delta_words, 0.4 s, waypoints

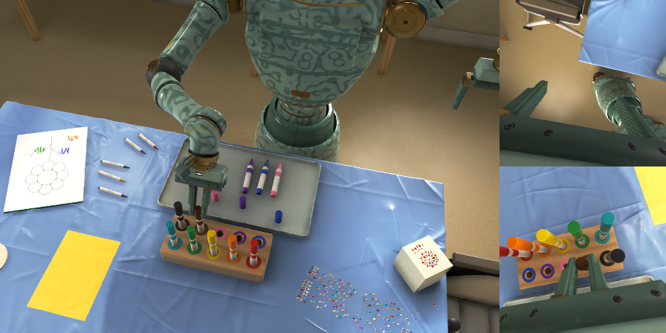R -117 908 547, -12 86 -49, -97 0 25, 18. L 549 742 728, 0 100 0, -97 0 23, 110. Base. Camera 1046, 0 80 60, 100 -1 0

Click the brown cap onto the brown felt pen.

R down 10 away 1 tipaway 1 close 18 L near 1 tipaway 0 B500501500
